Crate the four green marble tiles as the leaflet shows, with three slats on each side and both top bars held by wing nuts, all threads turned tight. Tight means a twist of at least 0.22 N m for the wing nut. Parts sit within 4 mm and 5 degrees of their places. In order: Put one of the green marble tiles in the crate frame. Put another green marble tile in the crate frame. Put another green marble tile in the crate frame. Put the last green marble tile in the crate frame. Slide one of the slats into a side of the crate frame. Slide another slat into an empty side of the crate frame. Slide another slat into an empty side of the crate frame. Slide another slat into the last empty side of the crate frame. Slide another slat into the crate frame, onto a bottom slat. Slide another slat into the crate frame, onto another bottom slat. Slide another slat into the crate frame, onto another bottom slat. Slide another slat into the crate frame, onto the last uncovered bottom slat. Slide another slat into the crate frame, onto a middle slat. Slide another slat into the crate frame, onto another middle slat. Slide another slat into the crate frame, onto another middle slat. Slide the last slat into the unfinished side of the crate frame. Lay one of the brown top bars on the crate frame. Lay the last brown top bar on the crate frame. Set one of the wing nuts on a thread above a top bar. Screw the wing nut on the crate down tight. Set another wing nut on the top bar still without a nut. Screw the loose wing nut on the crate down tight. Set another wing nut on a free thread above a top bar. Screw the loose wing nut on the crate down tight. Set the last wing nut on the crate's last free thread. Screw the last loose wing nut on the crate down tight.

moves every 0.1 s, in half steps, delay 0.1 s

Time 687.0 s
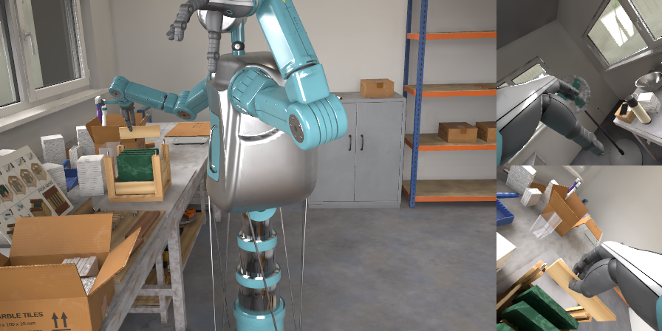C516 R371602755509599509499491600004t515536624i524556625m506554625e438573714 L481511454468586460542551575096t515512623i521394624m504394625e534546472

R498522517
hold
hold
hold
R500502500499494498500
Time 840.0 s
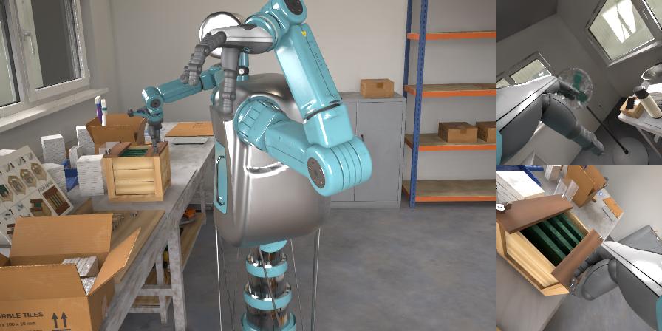C516 R404614710501599486491514599008t510530624i516562626m506544574e475545711 L489525432468586459541551575096t515512623i521394624m504394625e541561450

Ri498497499
Rt516507498
R502500499
Rt516508498
hold
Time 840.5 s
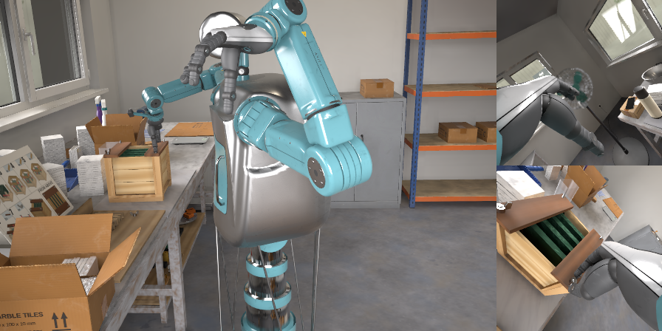C516 R404614710501599486490514599008t513530624i515562626m506544574e475545711 L489525432468586459541551575096t515512623i521394624m504394625e541561450

Rt516508498
hold
hold
R500498500500512500500t516509498
R500500500500526500500i499496499
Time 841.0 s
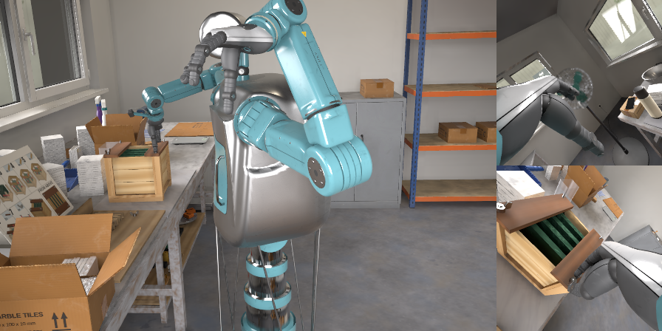C516 R404614710501599486491514599008t514531624i515562626m506544574e475545711 L489525432468586459541551575096t515512623i521394624m504394625e541561450

R500500500499526498500t516509497
hold
Rt517509497
Rt517510497
hold
R500500500500508500500
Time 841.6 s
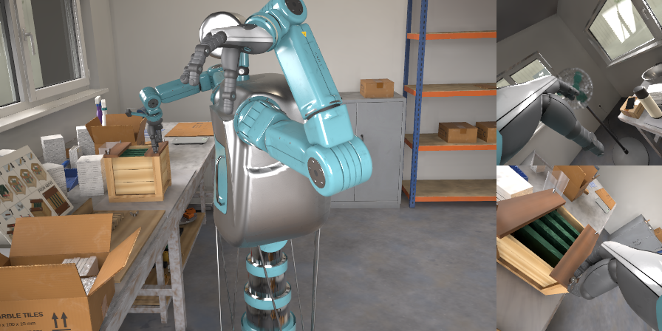C516 R404614710500599486502514599008t514531625i515562626m506544574e473547711 L489525432468586459541551575096t515512623i521394624m504394625e541561450

R500500500500520500500i499495498
R500500500500526500500
R500500500500520500500t518511496
hold
hold
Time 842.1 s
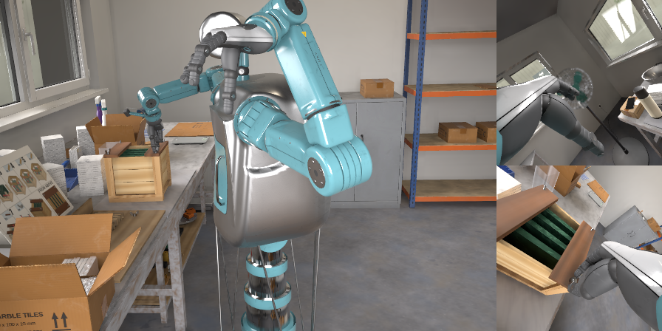C516 R404614710497599486514514598008t514531624i515562625m506544574e471548711 L489525432468586459541551575096t515512623i521394624m504394625e541561450

R500498500499534498500
R500498500499560498500
R500500500499550498500t519512496
Ri499494499
hold
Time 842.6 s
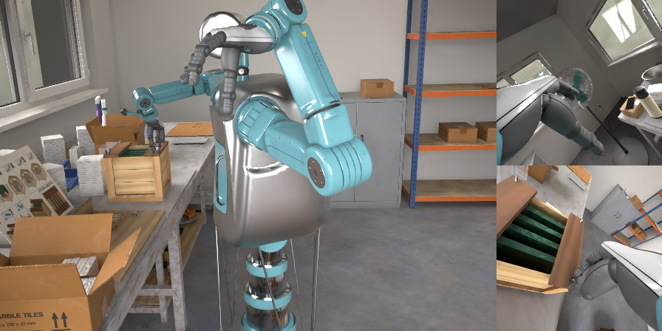C516 R404614710494599487540514591008t513531624i515562625m506544574e467552711 L489525432468586459541551575096t515512623i521394624m504394625e541561450

hold
Rt521513496
R500500500500520500500
R500500500500546500500t521513495
R499500498500552500500t522514495
